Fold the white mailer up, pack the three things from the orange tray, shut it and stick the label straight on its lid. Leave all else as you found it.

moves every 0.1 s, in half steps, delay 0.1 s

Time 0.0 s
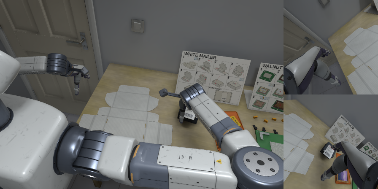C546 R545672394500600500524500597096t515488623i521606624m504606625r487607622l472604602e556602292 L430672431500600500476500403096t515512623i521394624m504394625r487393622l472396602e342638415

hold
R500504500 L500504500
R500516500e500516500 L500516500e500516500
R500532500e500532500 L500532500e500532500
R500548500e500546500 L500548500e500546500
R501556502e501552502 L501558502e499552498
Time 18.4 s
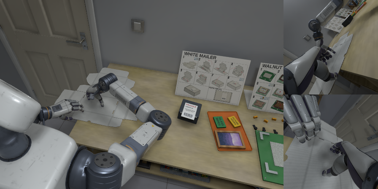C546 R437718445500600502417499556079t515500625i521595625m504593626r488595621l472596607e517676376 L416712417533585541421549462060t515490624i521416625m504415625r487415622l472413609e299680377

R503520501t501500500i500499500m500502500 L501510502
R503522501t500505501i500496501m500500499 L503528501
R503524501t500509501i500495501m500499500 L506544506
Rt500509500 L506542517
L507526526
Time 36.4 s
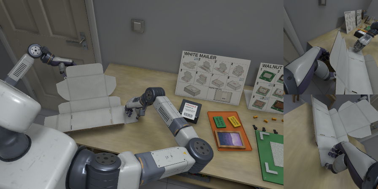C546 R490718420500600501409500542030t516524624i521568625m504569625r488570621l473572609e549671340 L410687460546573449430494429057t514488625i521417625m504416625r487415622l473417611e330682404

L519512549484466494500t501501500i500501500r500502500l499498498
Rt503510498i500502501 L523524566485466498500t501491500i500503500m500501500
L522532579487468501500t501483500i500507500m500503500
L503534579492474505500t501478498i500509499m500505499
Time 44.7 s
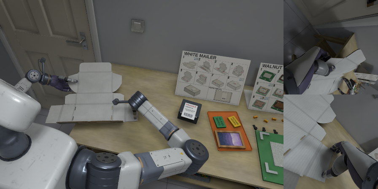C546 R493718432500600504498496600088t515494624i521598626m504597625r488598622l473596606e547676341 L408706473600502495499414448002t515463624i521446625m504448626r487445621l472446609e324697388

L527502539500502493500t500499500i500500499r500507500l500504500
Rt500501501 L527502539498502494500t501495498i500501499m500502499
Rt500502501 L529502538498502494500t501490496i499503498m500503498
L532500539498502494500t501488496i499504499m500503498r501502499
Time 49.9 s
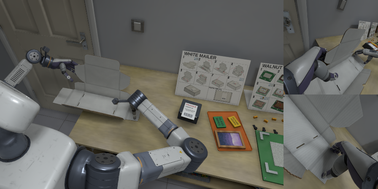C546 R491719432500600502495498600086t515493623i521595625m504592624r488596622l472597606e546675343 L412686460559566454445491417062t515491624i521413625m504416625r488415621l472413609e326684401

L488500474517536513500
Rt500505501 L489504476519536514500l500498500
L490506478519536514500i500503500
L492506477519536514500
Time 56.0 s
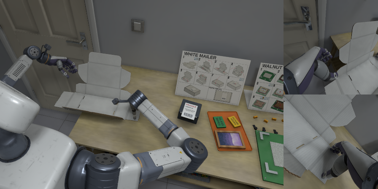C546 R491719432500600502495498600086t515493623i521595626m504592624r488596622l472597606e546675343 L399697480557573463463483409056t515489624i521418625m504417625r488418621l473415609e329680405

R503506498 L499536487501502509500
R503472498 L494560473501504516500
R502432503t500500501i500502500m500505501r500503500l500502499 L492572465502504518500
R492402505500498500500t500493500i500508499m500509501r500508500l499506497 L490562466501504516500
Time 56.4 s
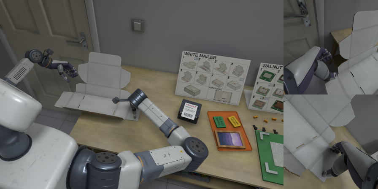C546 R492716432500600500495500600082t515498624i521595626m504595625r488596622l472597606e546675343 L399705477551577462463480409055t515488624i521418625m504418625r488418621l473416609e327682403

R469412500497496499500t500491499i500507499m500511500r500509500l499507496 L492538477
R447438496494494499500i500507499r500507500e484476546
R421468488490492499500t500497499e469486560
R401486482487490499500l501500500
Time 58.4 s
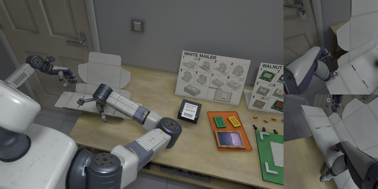C546 R449717424506599487465514593096t517484622i521604625m504605624r488607622l473603603e527678368 L397711473547580462463479410055t515488624i521419625m504418625r488418621l473416609e324684400

Rt497506502
Rt497506502
Rt497507502m501503502 L499502503
Rt497508502
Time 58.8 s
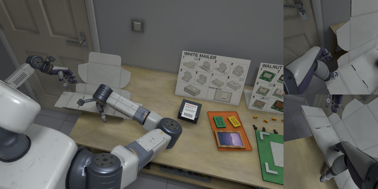C546 R449716424506599487465514593096t516484622i521604625m504605625r488607622l473603603e527678368 L397711473547580462463479410055t515488624i521419625m504418625r488418621l473416609e324684400

Rt497508502
L499504503
Rt497505501m501504500
hold
hold
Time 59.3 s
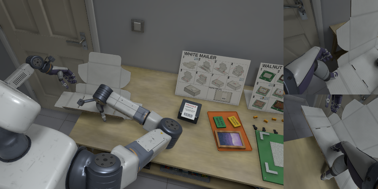C546 R449716424506599488465513593096t515490623i521604625m504605625r488607622l473603603e527678368 L397711472547580462463479410055t515488624i521419625m504418625r488418621l473416609e324684399

Rt497503500m501505500
hold
Rt498503500
hold
Rm502506500
Rt499500500
Rt499500500
Rm501507500
hold
hold
Rm501508500
hold
hold
hold
Rm501509500
Rt499501500
hold
hold
Rm500510499
hold
hold
Rm500511499
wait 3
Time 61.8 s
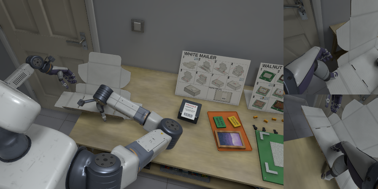C546 R449716424506599488465513593096t515492623i521604625m504606625r488607622l473603603e527678367 L397711472547580462463479410055t515488624i521419625m504418625r488418621l473416609e324684399

hold
Rt500501500m501512498
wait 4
R501524502 L516514492e495500496
Rm500512498 L533524477499498503500e496508490
Rm500513499 L541522467502498503500e495512489
L538510466508498505500
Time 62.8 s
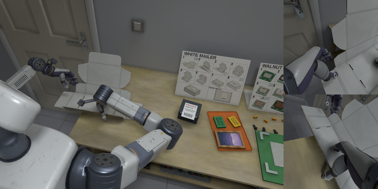C546 R449717424506599488465513593096t516492623i521604625m504605625r488607622l473603603e527678367 L401713469546581463464479409055t515488624i521419625m504418625r488418621l473416609e324684399

L524496463517498508500
L513488456526496514500
Rm500514498 L512486452529494519500
Rt500497500i500499500m500503500r500493500l500496502 L523486450528492522500
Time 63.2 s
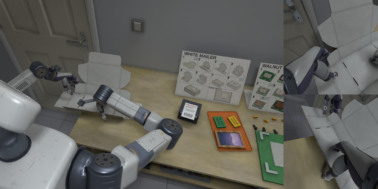C546 R449717424506599489465512593096t515492623i521604625m504605625r488607622l473603603e527678367 L405711460539589478468490406055t515488624i521417625m504418625r488418621l473416609e318685394

Rt500501501i500496501m500499500 L536488456525490524500
Rm500498500 L547490463522488524500i501502500
Rr500497500l499500500 L556494472519486526500
Rt500501500i500503499 L559498481515484528500
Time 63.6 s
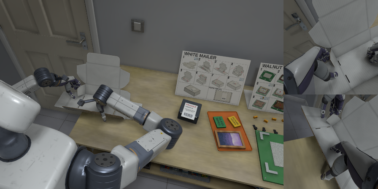C546 R449717425506599488465513593096t516490623i521597627m504604624r488599622l473597606e527678367 L412709453525597496477502403054t515488624i521419625m504418625r488418621l473416609e322687396

Rt500499500 L563504495508484528500
Ri500504499 L561508506504484526500
Rt499498500m500500502 L554514518499486517500
Ri500504499 L544516521496488509500
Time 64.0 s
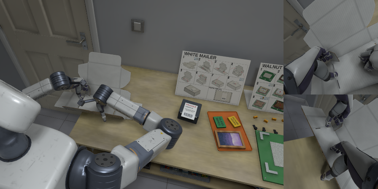C546 R449717425505599488465513593096t516488623i521599626m504604624r488598622l473596606e527678367 L421710452510599502486504401054t515488624i521420625m504418625r488418621l473416609e335688402

L526514519i501499501
Rt500501500 L511504510500500500500
Rt500501500m500500501 L492478498508512502500i501498500
L480452491515522505500
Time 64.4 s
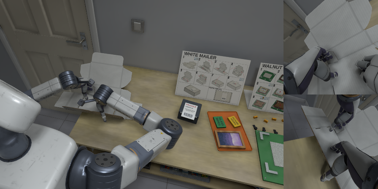C546 R449717425505599488465513593096t515486622i521601626m504604624r488598622l473597606e527678367 L425710454508600503488504401054t515488624i522420626m504418625r488418621l473416609e342689405

Ri500502499 L473438487520530506500e448466500
L472440482522532505500t500494500i499505500m500506500r500505500l500506500
L467462467518534503500t500490500i499505500m500510500l500510500
L463484453516534499500t500495500i499505500m500505500r500505500l500504500
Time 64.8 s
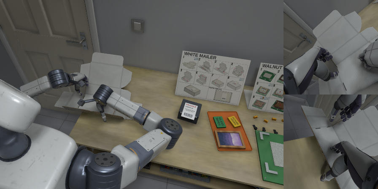C546 R449717425505599488465513593096t516486622i521600626m504604624r488598622l473597606e527678367 L421699452506599514470516406049t515485624i521421625m504421625r488421621l473420609e335684405

Ri500503499 L459506439513536494500t500496500i500505500m500505500r500505500l500504500
L458518430512536492500t500497500i500505500r500505500l500502500
L456524424509536492500t500493499
L457524425509536492500t500498500
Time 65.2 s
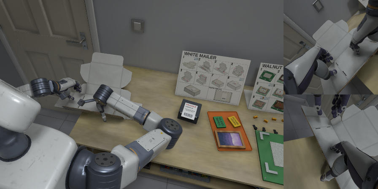C546 R449717425505599488465513593096t516486622i521600626m503603624r488598622l473597606e527678367 L412700437515596522447526420035t515478624i521428625m504428625r488427621l472426609e312681392

L457524425509536492500t500493498i500505499m500503499
L458522430510534494500t500502500i500501500m500501500
L474514455507524496500
L489508483
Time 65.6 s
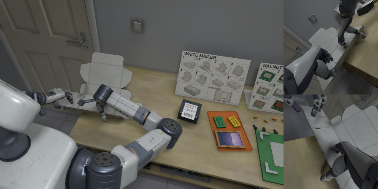C546 R449717425505599488465513593096t516486622i521600626m503604624r488598622l473597606e527678367 L405704424523594524433533434030t515475623i521431625m504430625r488428621l472426609e298674379

Li500499500m500499500
Li500499500
hold
R505524497 L502512511497504499500
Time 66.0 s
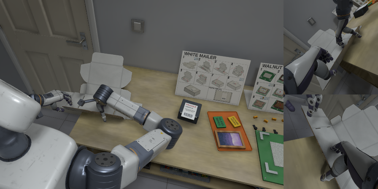C546 R449717425505599488465513593096t516486622i521600626m503604623r488598622l472597606e527678367 L404704423525594524431534436034t515478624i521429625m504429625r488428621l472426609e295671376

R505526497 L505534523497512499500
L509546532497522499500
R503526498 L509538540498530501500
L511518543500534500500
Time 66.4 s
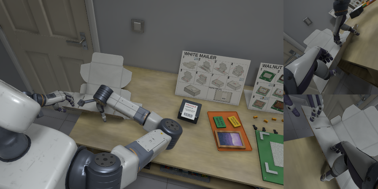C546 R449717425505599489465512593096t516486622i521600626m504603623r488598622l472597606e527678367 L406711428527594519424533445034t515478624i521429625m504429625r488428621l472426609e296671378

L515500545500538500500
R505526497 L522492543499538498500e523474547
L532488539499540498500
Rt500502501i500505498m501502502r500508500l499507496 L544490529501540497500t499498500
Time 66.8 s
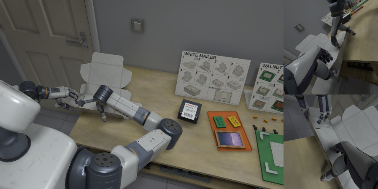C546 R449717425505599489465512593096t515486622i521600626m504603623r488598622l472597606e527678367 L409710434531594513413533463036t516480624i521429625m504429625r488428621l472426609e298667384

Rt500501501i500507498r500509500 L556494517501542494500t499496500
Ri501508498m501503503r500507500 L561498499501540490500t499495500
Ri501508497 L558502482502536485500
Ri500506498m500504503 L547506470501530483500t501496500
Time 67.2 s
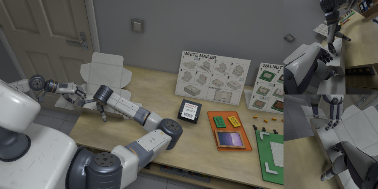C546 R449717425505599489465512593096t515487623i521605624m504603624r488607622l472601604e527678367 L419708436538593504408538487036t514480625i521429625m504429625r488428621l472426609e307670393

Ri500501500m500506503 L536510463501524483500t501495500
Ri500498501m500507502 L523510469500516488500
L511508484498508494500t502496500
Ri500498501m500508501 L496484505
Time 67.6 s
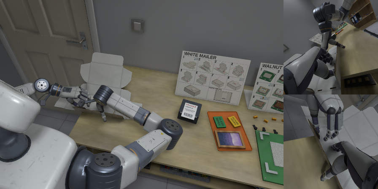C546 R449717425505599490465511593096t516487623i521607624m504603625r488607622l472601604e527678367 L426709429547588499412547501033t514477625i521429625m504429625r488428621l472426609e311677393

Rt499501500m500508501 L481450522
Rm500509501 L463428535500500500500e482462505
L451436546t502500499e478464500
Rm500510500 L437464554t501502499
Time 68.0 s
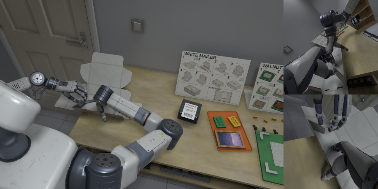C546 R449717425505599490465511593096t515488623i521606624m504604626r488607622l472601604e527678367 L420697434547588499412547502031t516475624i521429625m504429625r488428621l472426609e308672394

Rm500511500 L425492562t500503500
L416512565
L416520565
Rm499512499 L417532563499498498500t499513500i500488500m500488500r500488500l500488500
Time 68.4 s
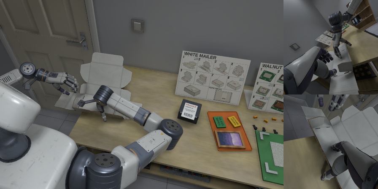C546 R449717425505599490465511593096t515488623i521606624m504604626r488607622l472601604e527678367 L406696444547588499412547502034t516478624i521429625m504429625r488428621l472426609e306671391

L419544556500494493500i500487500m500487500r500487500l501490500e488508481
Rm499513498 L421560548500490486500e486516474
L424572541500486481500l500496500
Rm499514498 L441564530499488484500
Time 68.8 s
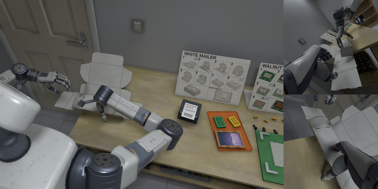C546 R449717424505599490465511593096t515488623i521606624m504604626r488607622l472601604e527678367 L391705453553585501415553498058t515489624i521416625m504416625r488416621l473416609e304673388

L469538518
L494514509
Rm500514498
Rm500515498
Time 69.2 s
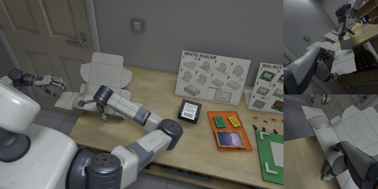C546 R449717424505599490465511593096t515488623i521606624m504605625r488607622l472601604e527678367 L385711456558582503419558495059t515490624i521416625m504416625r488415621l472413610e303677385

hold
hold
hold
Rm500515498
Rm499516498
hold
hold
hold
Rm500517497
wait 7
Rm499517497
hold
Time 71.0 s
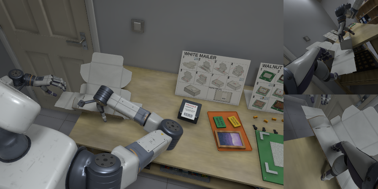C546 R449717424505599490465511593096t515488623i521606624m504606625r488607622l472602604e527678367 L385711456557582503418558495059t515490624i521416625m504416625r488415621l472413610e303677385

hold
Rm499514498
Rm499513499
R503526501m499512499 L500510504
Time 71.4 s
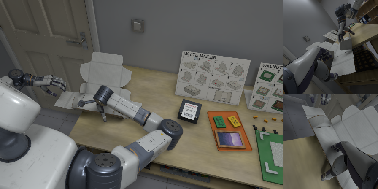C546 R449717424505599490465511593096t515488623i521606624m504610625r488607622l472602603e527678367 L385711456557582503418558495059t515490624i521416625m504416625r488415621l472413610e303677385

R501522502m500511499 L501532509
R501518502l500502499 L503550512
Rm500509499 L514550510
Rm500507499 L524534504
